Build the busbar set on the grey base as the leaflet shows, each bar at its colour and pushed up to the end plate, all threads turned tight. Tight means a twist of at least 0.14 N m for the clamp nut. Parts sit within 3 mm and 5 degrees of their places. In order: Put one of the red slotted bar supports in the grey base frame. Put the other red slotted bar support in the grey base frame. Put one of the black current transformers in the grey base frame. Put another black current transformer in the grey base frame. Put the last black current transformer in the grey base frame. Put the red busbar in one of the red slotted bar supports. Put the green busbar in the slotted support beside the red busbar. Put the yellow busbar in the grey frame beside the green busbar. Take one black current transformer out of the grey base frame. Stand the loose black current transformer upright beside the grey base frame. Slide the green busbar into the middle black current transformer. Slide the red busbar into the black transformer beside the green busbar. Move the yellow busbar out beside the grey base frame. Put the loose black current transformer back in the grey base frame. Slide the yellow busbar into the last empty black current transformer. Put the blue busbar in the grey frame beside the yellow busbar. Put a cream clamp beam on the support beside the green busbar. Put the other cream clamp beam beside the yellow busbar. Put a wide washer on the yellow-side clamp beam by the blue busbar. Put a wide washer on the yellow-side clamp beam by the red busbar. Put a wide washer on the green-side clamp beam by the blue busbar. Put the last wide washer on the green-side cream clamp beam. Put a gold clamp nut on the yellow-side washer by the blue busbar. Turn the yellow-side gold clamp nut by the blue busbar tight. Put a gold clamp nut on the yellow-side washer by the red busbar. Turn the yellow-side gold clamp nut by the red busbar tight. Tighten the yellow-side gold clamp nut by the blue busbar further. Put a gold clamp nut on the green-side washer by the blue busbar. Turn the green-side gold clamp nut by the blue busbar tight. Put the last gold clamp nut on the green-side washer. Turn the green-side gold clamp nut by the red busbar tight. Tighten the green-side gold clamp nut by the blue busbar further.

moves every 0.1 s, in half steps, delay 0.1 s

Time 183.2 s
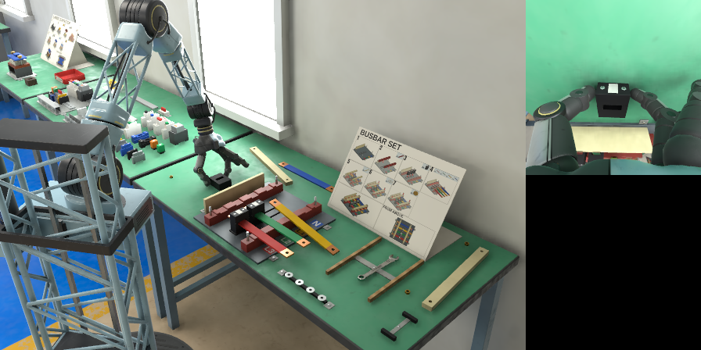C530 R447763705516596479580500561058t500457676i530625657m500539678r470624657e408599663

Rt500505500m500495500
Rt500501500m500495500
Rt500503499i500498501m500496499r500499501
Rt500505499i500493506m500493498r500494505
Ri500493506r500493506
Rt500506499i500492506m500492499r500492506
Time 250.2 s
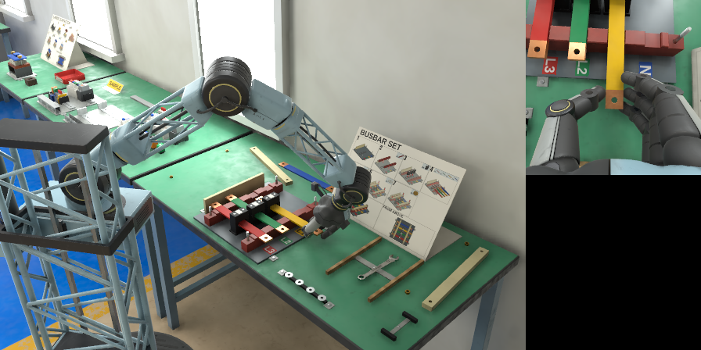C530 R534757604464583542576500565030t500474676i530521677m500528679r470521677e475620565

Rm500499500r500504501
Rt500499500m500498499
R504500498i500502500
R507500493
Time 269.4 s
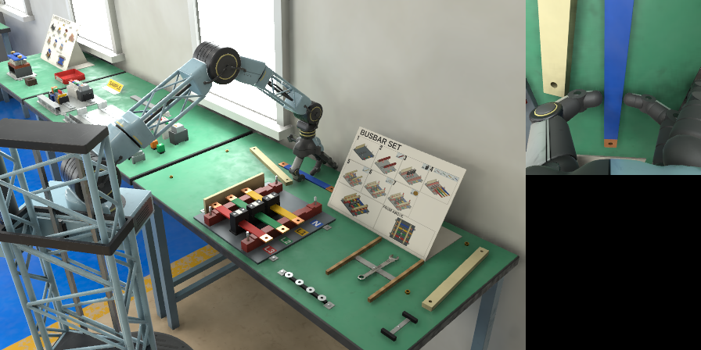C530 R535768709500600499576500564032t500471657i530625657m500526659r470625657e461632651

hold
R500504500
R500506500
Rm500501502
hold
Rt500500501m500502502
hold
R498502498t500503500m500498501
R500498498t500507500m500494501
R500496500t500510500m500490500
R500496500t500511500m500489500
Rt500500499i500499501m500496498r500499501
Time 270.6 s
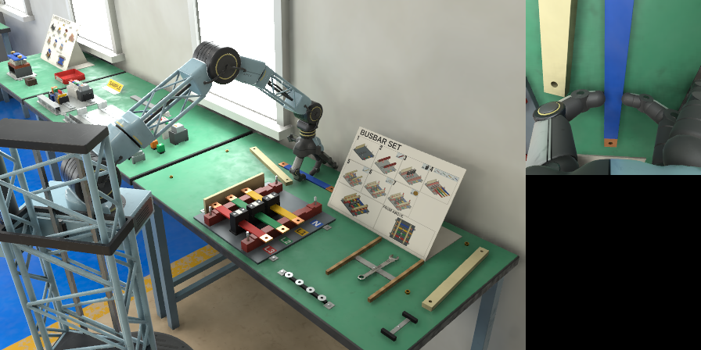C530 R535768708500600499576501564023t500476658i530625657m500523661r470625657e461632651

Ri500496503m500496496r500496503
Rt500499497i500495504r500495504
Rt500503498i500495504m500494498r500495504
Ri500496503r500496503
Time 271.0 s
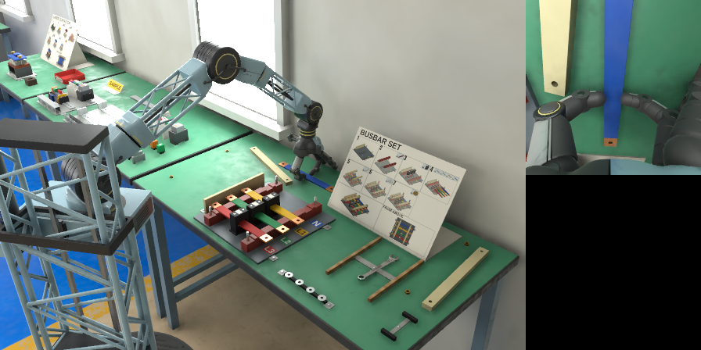C530 R535768709500600499576501564022t500475657i530621660m500521659r470621660e461632651

Rt500504499i500496503r500496503
Rt500505498i500496503m500493497r500496503
Ri500496504r500496503
Rt500506497i500495504m500492496r500495504
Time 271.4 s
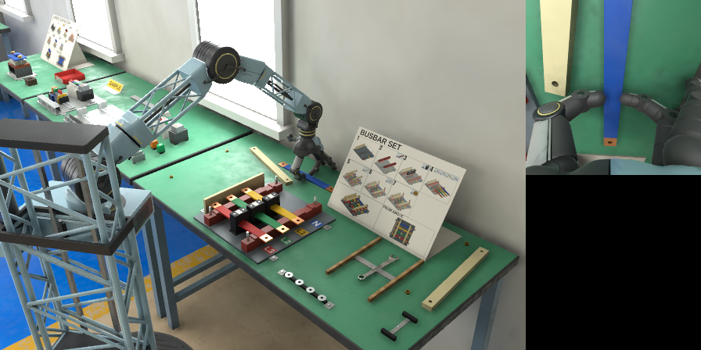C530 R535768709500600499576500564022t500476658i530618662m500521660r470618662e461632651

hold
Rt500507497i500498501m500490496r500495504
R498498500i500496503m500489495r500495504
Rt500508497i500494504m500488495r500494504
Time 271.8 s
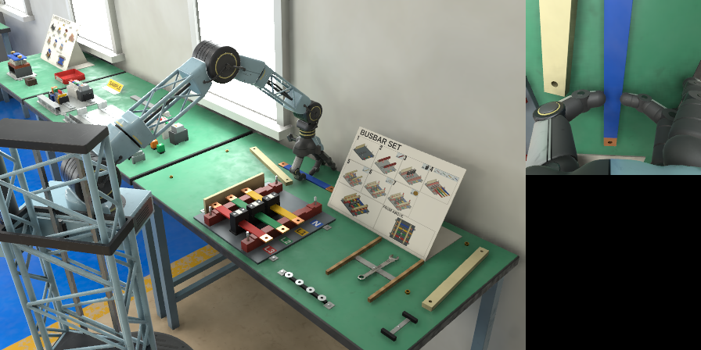C530 R535767709501600500576500564022t500476658i530616664m500521660r470616664e461631650

R500498500t500509496i500494504m500487494r500495503
R500496498
Rt500510494i500493504m500485492r500494504
R498494498
R498494500t500511494i500494504m500483491r500493504
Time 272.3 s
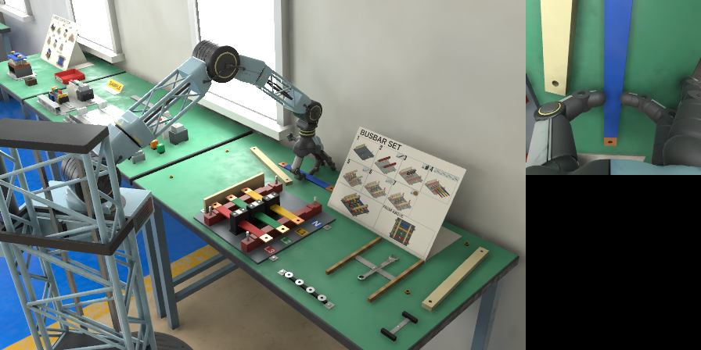C530 R535767709501600500576499564021t500476659i530612667m500521661r470612667e461631650

R500492500
R500490500t500512493i500495503m500482490r500495503
R500480500i500494503m500481490r500495503
R500468500
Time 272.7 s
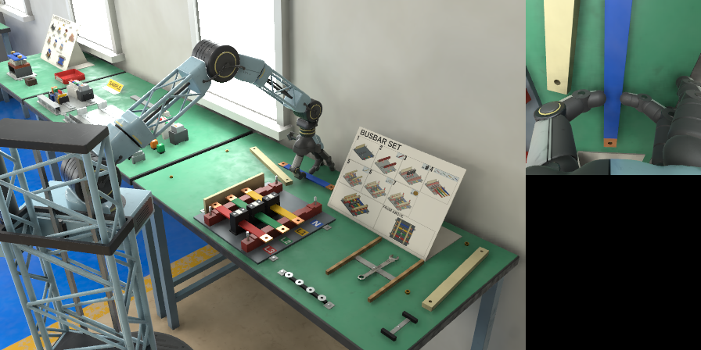C530 R535766708500600499576500564021t500476659i530607670m500521661r470606670e460630650

R498458498t500514493i500497502m500480489r500497502
R498454496t500514492i500497502m500479488r500497502
R490454487
R478456471t500515491i500497502m500477487r500497502
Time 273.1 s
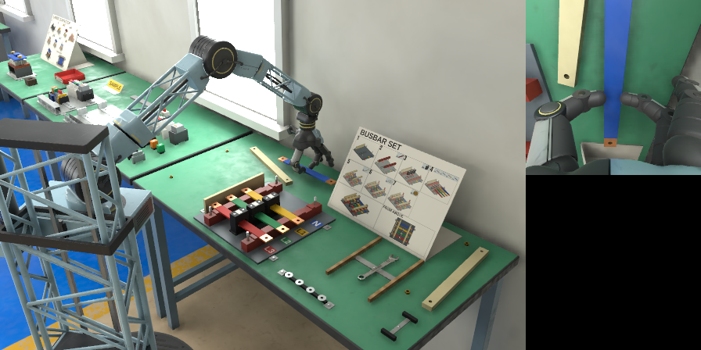C530 R535757708500600499576500564021t500476659i530602672m500521661r470602673e458624648

R467454450
R461448432i500497502m500476486r500497501
R463450418
R470456407t500516490i500497501m500475484r500497501
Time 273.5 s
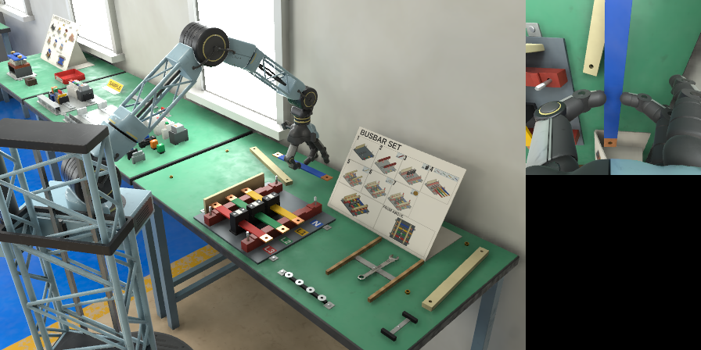C530 R527748696500600499576500564021t500476659i530599674m500521661r470599674e451609639

R479466398500498502500
R484474395t500517490i500497501m500474484r500497501
R486482395
R490488394498498502500
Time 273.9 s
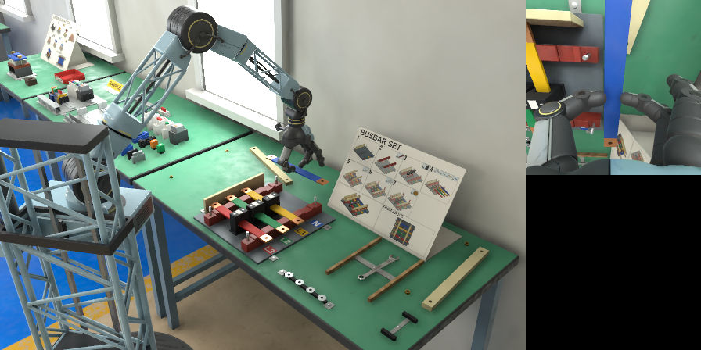C530 R523742677500600500576500565021t500476659i530596675m500521661r470597675e447600629

R494496392
R500502393
R502516407500502500500
R507534431
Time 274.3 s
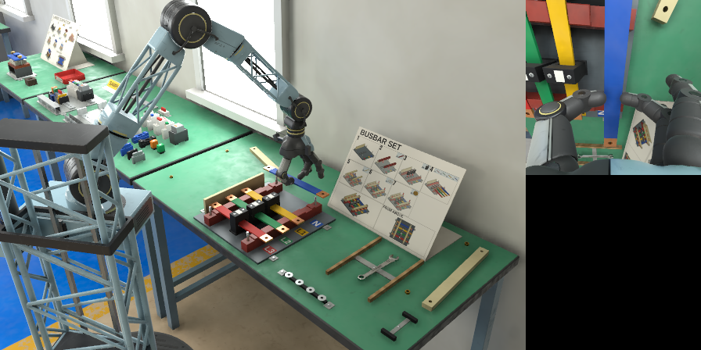C530 R522742654500600500575500566021t500476659i530596676m500521661r470595676e446594618

R507546459
R504544483
R500528498
R498510500
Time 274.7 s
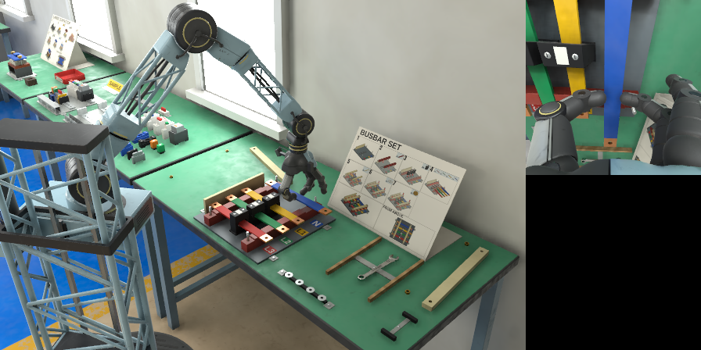C530 R523752644500600500576500565021t500476659i530596676m500521661r470595676e451597615

hold
hold
hold
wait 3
R498508502502500502500
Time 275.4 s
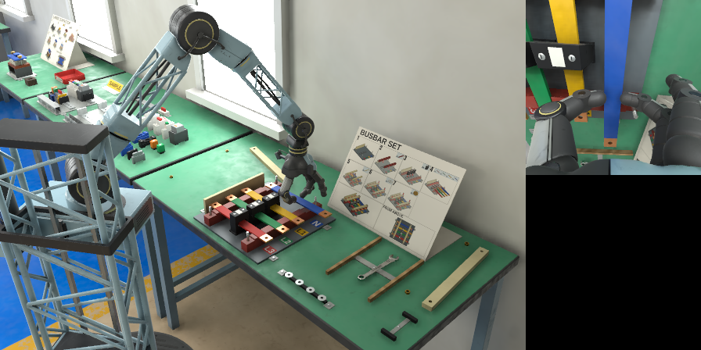C530 R523753644500600500576500565021t500476659i530596676m500521661r470595676e451597615

R496516502502500504500
R498518500
R498510502
R495506505
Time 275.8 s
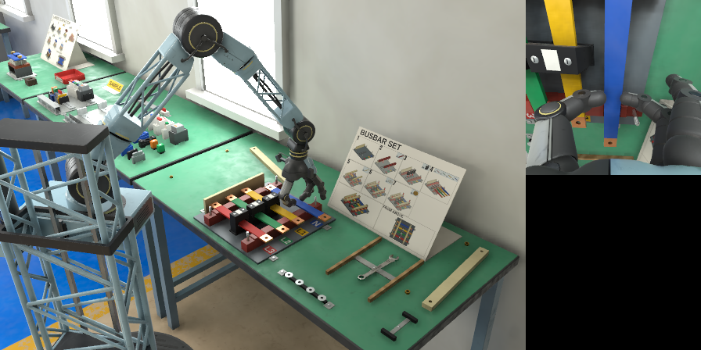C530 R522756645498600501576501565021t500476659i530596676m500521661r470595676e454600615

R491502509
R488500514
R486496516
R489496509
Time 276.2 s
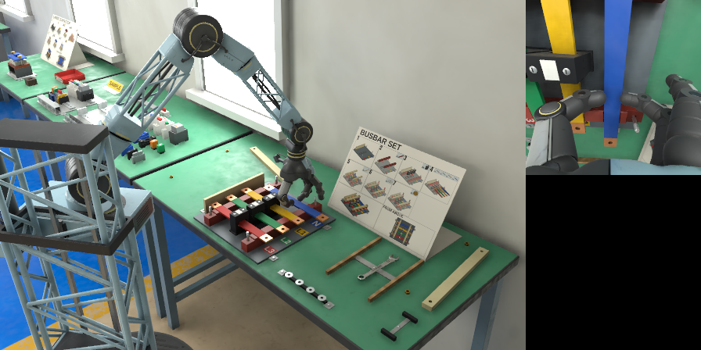C530 R520757647498600501576501565021t500476659i530596676m500521661r470595676e453600616

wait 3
R498500500t500513492m500480489r500500501
Rt500505498m500493497r500500501
Rt500499500m500500501r500499500
Rm500501500r500499500
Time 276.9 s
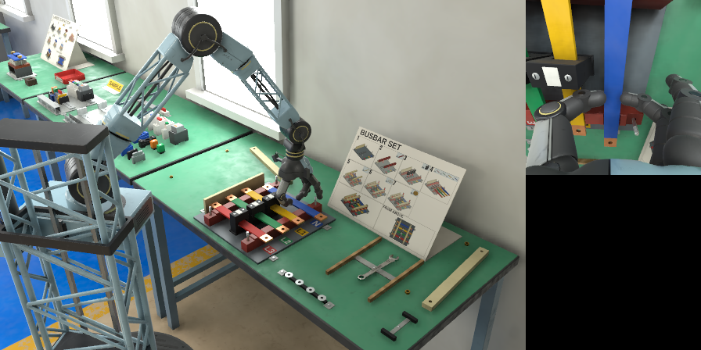C530 R520757648498600501576501565021t500476659i530596676m500521661r470595676e453599617

Rt500499500r500500499
R500500500t500498500m500502500
Rt500497500i500502499m500503500r500503499
Rt500498500i500508496r500509496
Rt500500499i500516491m500501499r500515492
Ri500517490m500499499r500517490
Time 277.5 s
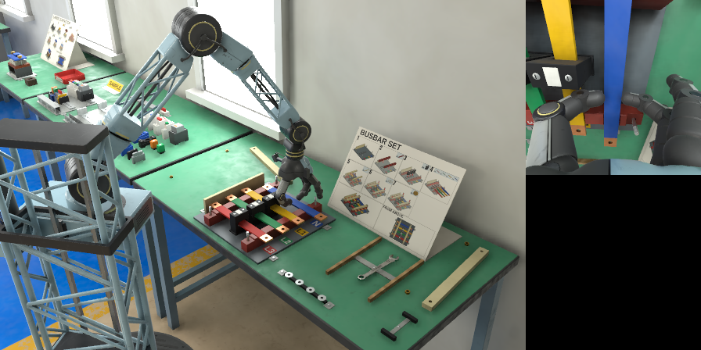C530 R520757648498600501576501565027t500474659i530600673m500524662r470600673e453599617

Rt500501499i500515490m500499499r500515490
Ri500512491m500499499r500512492
Ri500510493r500509493
R500496500i500507495r500507494
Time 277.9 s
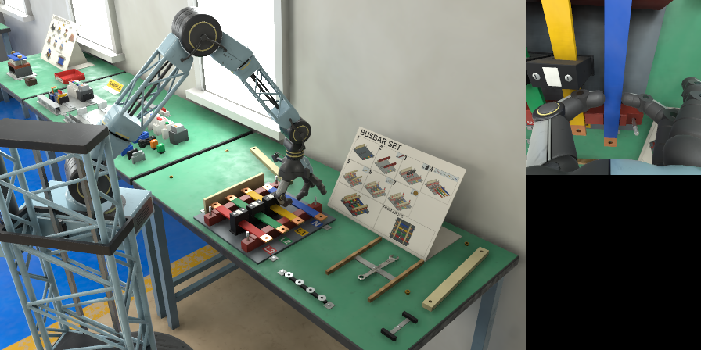C530 R520757648498600501576501565025t500474658i530617663m500523661r470617663e453599617

R500484500i500504497
R500470500r500503498
R500466500
R500468500
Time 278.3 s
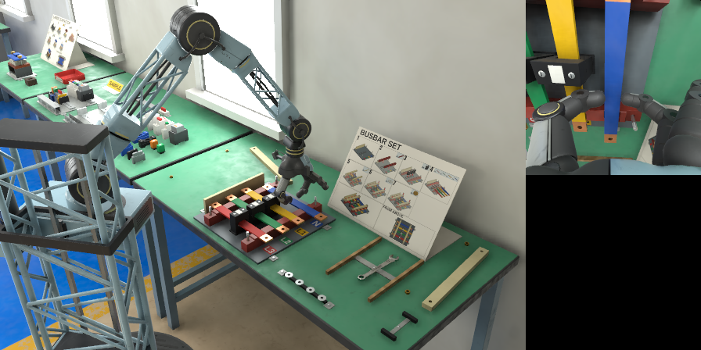C530 R520753648498600501576501565025t500475658i530625657m500523660r470625657e450597616

R500480500
hold
hold
hold
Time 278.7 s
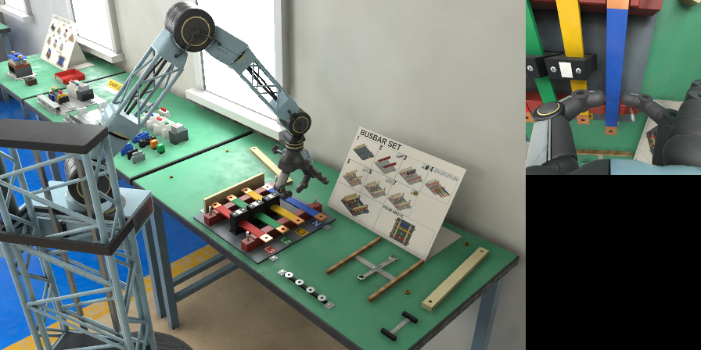C530 R519749648498600501576501565025t500475658i530625657m500523660r470625657e449596615

Rt500493508i500495504m500507507r500495504
Rt500474519i500487510m500528518r500487510
Rt500449520i500475517m500546519r500475517
Rt500444510i500472516m500552510r500472516
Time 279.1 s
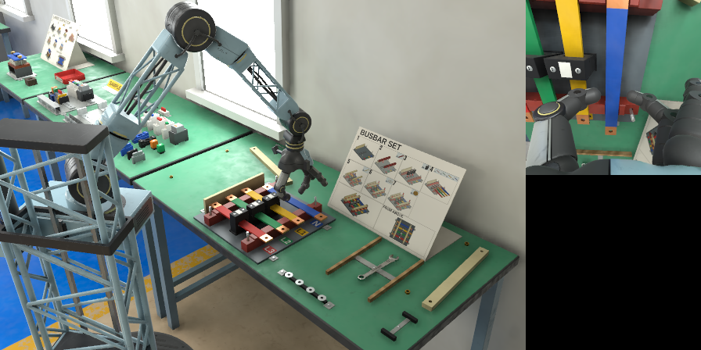C530 R520750648498600501576501565075t500451676i530612667m500550678r470612667e449596615

Rt500461501i500479511r500479511
Rt500480497
Rt500489497m500511498
hold
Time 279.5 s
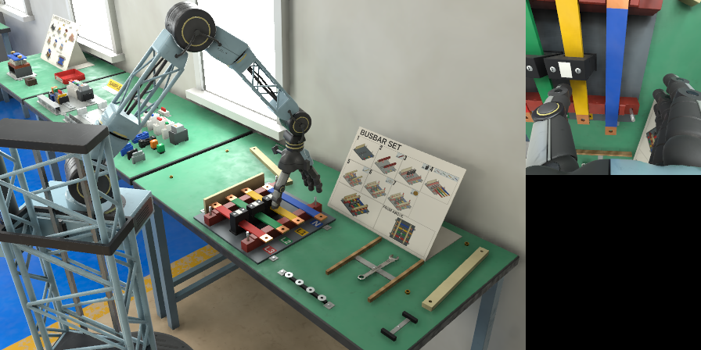C530 R520750648498600501576501565151t500411677i530591678m500586679r470591678e449596615

R500496498t500499499i500497500m500500499r500497500
R498480488500504500500t500505499i500494500m500493499r500494500
R501462476500510500500t500509500i500492500m500490500r500492500
R521454459500516500500t500510500i500491500m500490500r500491500
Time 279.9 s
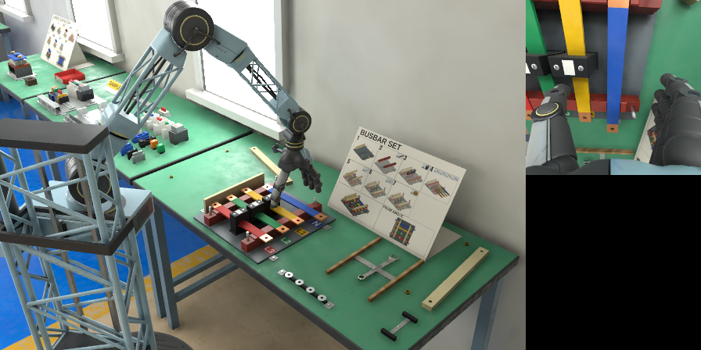C530 R520746645498600501578501563144t500414676i530585678m500582678r470585678e447593614

R546460448500520500500t500509500i500490500m500490500r500490500
R571480442500520500500t500508500i500490500m500490500r500490500
R583500441498518498500t500507499i500490499m500490499r500490499
R587510442498516498500t500506500i500489500m500489500r500490500e550536479
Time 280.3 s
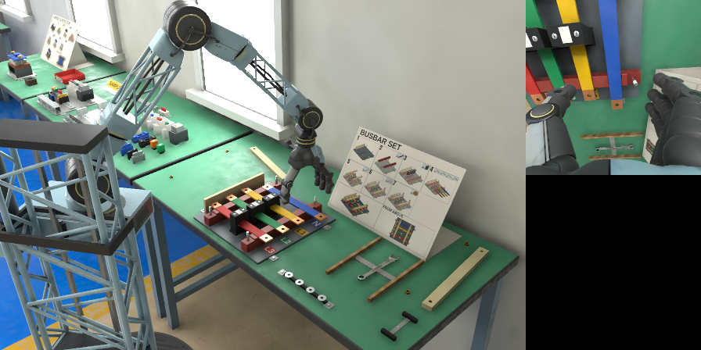C530 R530740635499600501585500552124t500423677i530573678m500571678r470573678e448593610

R587512442500514498500t500506499i500489500m500489500r500489500
R581518443500516498500t500507499i500489500m500489500r500489500
R573526456500516498500t500508499i500489500m500489500r500489500
R551532473500512498500t500509500i500489500m500489500r500489500
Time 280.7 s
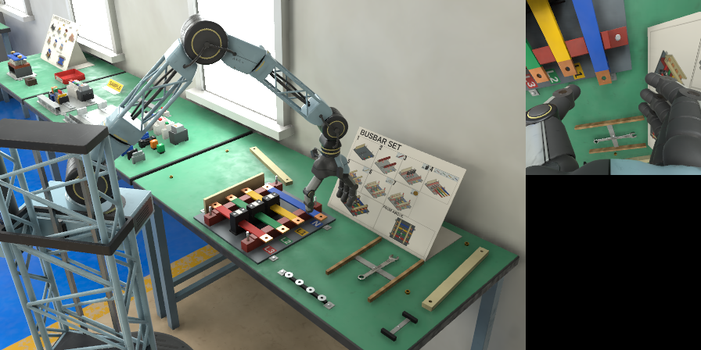C530 R548744623499600500591501542103t500431676i530560678m500557678r470560678e459601606

R528530482500506498500t500510500i500489500m500488500r500489500
R511518493t500510500i500489500m500488500r500488500
R502506500t500510500i500488500m500488500r500488500
Rt500510500i500488500m500489500r500488500
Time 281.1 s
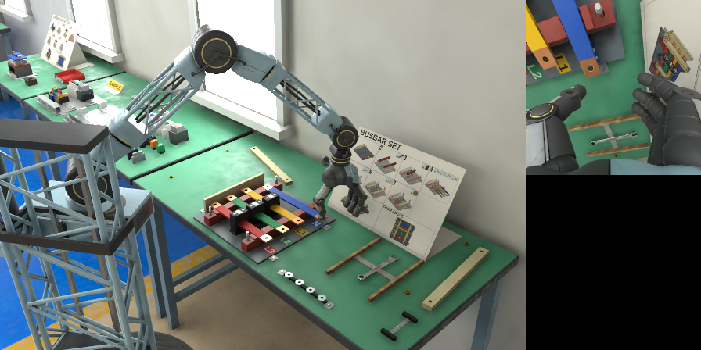C530 R554749619500600500592500538079t500441676i530546678m500543678r470546678e465608605

Rt500510500i500488500m500495500r500488500
Rt500511500i500495500m500495500r500495500
Rt500511500i500495500m500496500r500495500
Rt500512500
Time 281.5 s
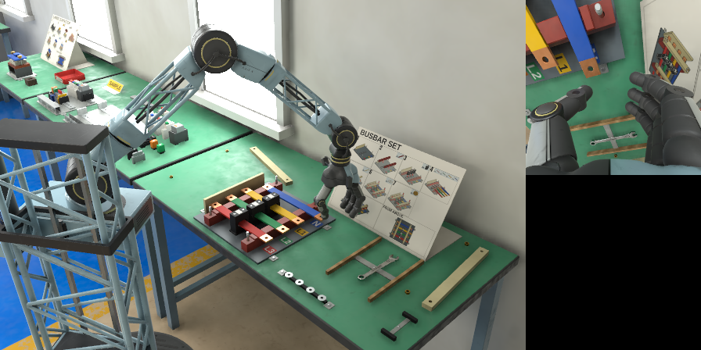C530 R554749619500600500592500538056t500454676i530535678m500534678r470535678e465608605

Rt500503500i500499500m500499500r500499500
Rt500506499i500496499m500496499r500496499
Rt500502500i500499500m500499500r500499500
Rt500505500m500501500
Rt500504500i500499500m500499500r500499500
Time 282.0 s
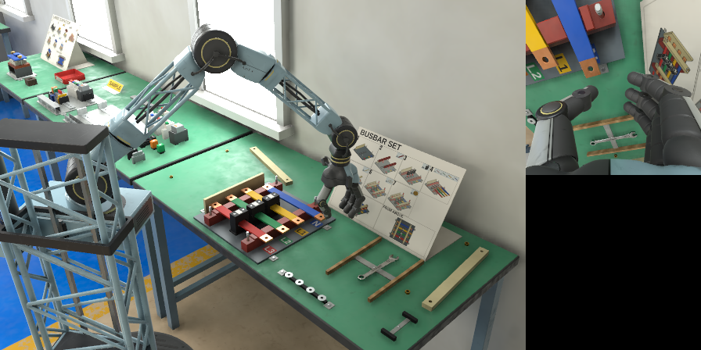C530 R554749619500600500592500538046t500461676i530532678m500531678r470531678e465608605

Rt500511498i500495499m500495499r500495499
Rt500502500i500501500m500501500r500501500
hold
hold
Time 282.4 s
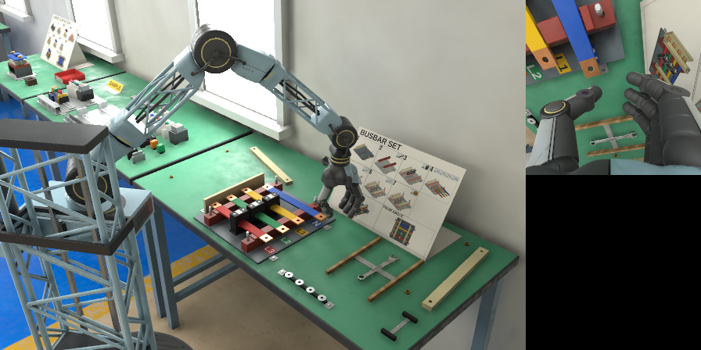C530 R554749619500600500592500538039t500468675i530530678m500530678r470530678e465608605

R500520502498502500500
R499538504
R493540509
R487524512
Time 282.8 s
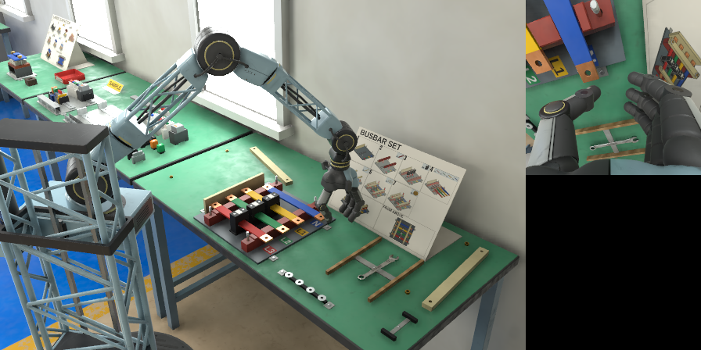C530 R554754620500600499593501537043t500466676i530532678m500532678r470532678e466610606

R482512518
R481504525
R477500527
R477498525
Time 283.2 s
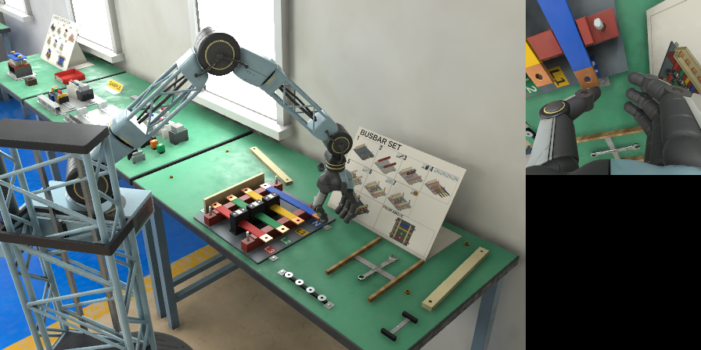C530 R551757624500600499593500538043t500466676i530532678m500532678r470532678e466610609

R482500518t500499500
R490500513
R491500511
R491500509
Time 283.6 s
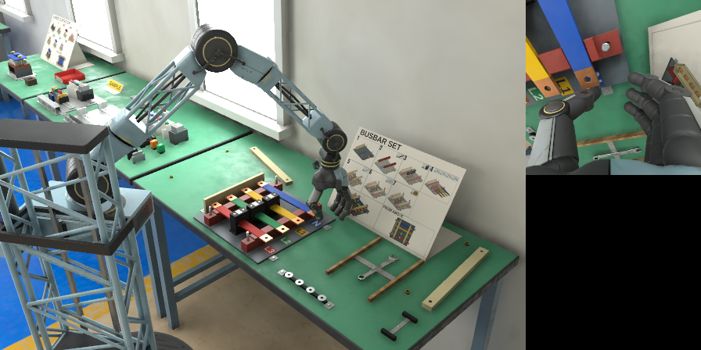C530 R547757628500600499593500538043t500466676i530532678m500532678r470532678e464609611

hold
Rt500498501
Rt500497501
hold
R497500504
Rt500496501
R497498504t500498500i500499500m500499500r500499500
R502484500
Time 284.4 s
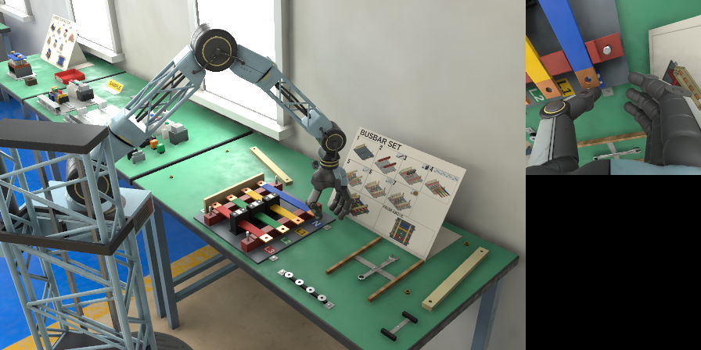C530 R547756628500600499592500538043t500466676i530532678m500532678r470532678e464609611

R504470499
R489460524500500500500
R469462553500498500500t500501500
R455462574500498498500
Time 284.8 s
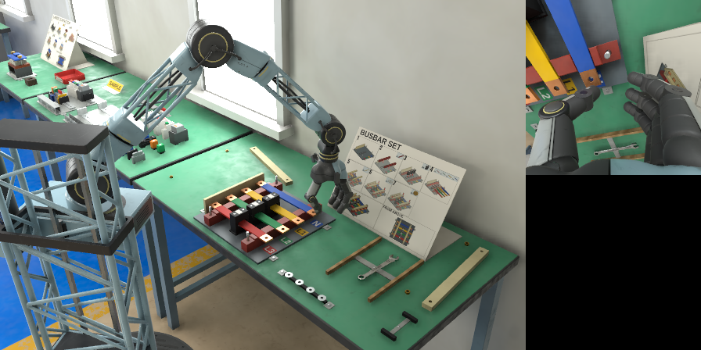C530 R545750632500600500592500538043t500465676i530532678m500532678r470531678e461606612

R448464583
R447468588
R447476588
R449480589502498500500
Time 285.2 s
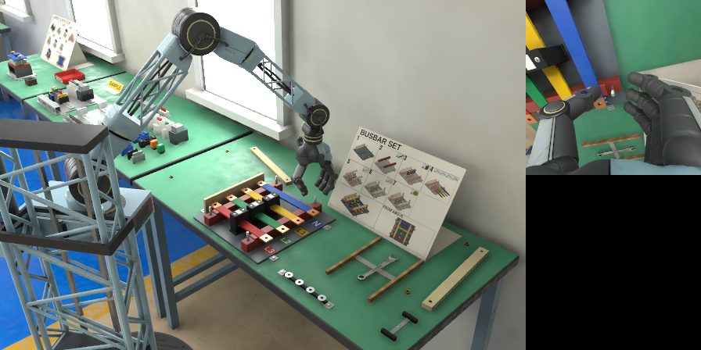C530 R533743652501600500592499539042t500466676i530532678m500532678r470531678e450599621

R449486591
R450492593
R452496595
R454498597
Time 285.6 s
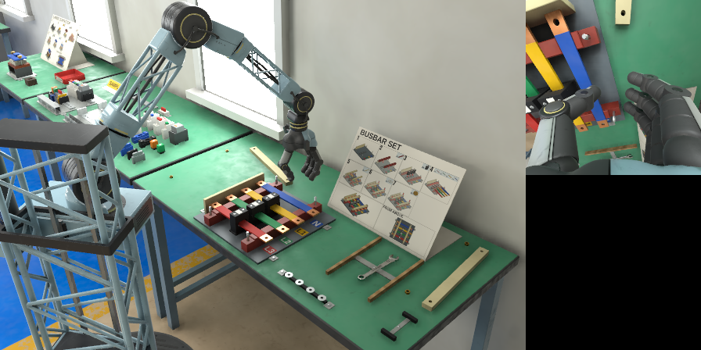C530 R524741670501600500592499540042t500466676i530532678m500532678r470531678e445597628

R456502596
R458506596
R460508598500498500500
R460508598500498498500
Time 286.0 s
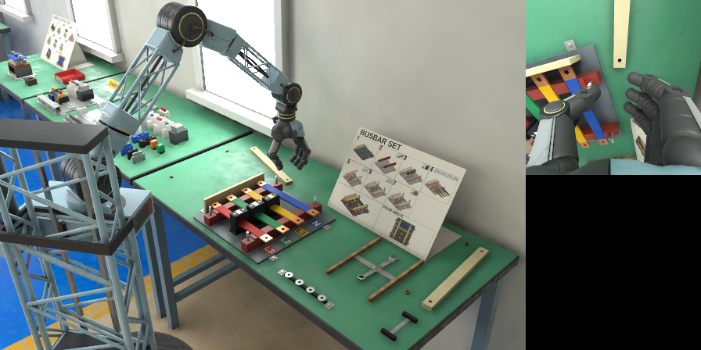C530 R515741691501600500592499540042t500466676i530532678m500532678r470531678e440599638

R463508600502498498500
R462512598
R464514597502498500500
R462514598502498498500e490530546
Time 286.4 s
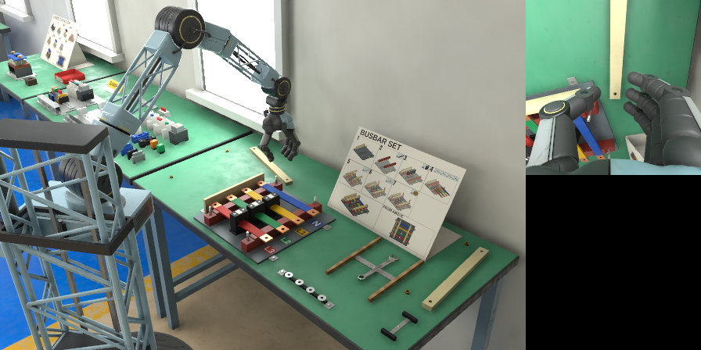C530 R507743712502600500591498541042t500466676i530532678m500532678r470531678e437604649

R460514596502498498500
R463516589502498498500
R464518581
R473522558
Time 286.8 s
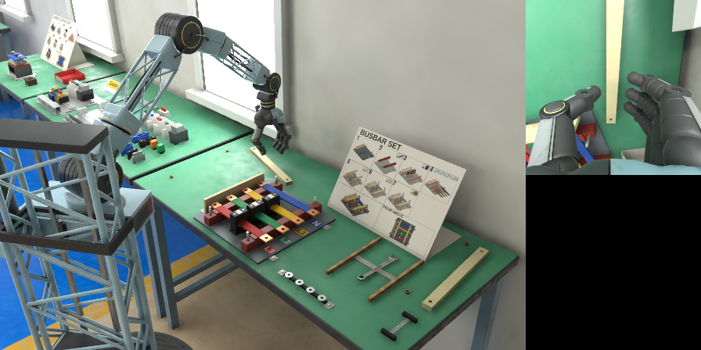C530 R499747732503600501591497542042t500466676i530532678m500532678r470531678e434611660

R484522532
R494516513
hold
hold
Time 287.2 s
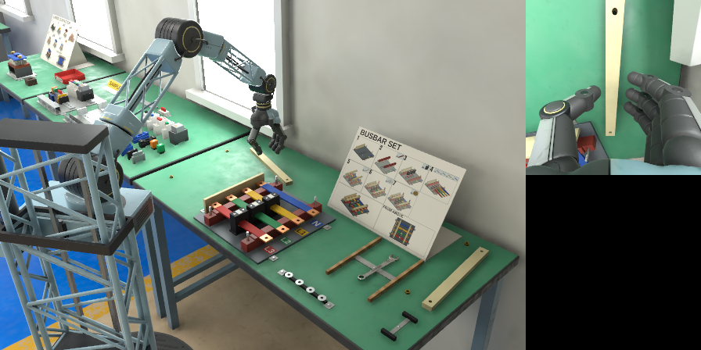C530 R496751739503600501591496542042t500466676i530532678m500532678r470531678e432616665

hold
hold
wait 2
R500516500
R498532500
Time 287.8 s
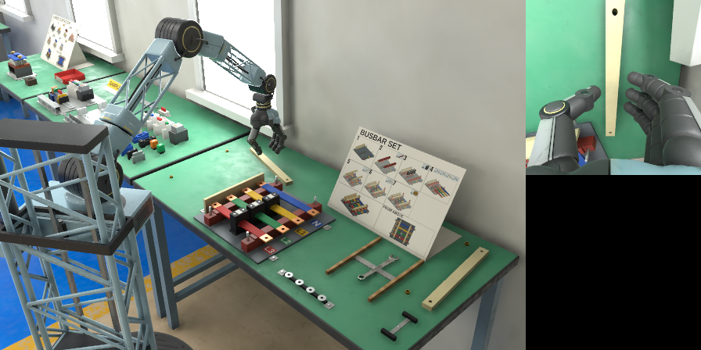C530 R496752739503600501591496542042t500466676i530532678m500532678r470531678e433617665

R498544500500498500500
R498542500t500501500i500499500m500499500r500499500
R498538500t500505500i500495500m500495500r500495500
R498530500502500500500t500508500i500492500m500492500r500492500
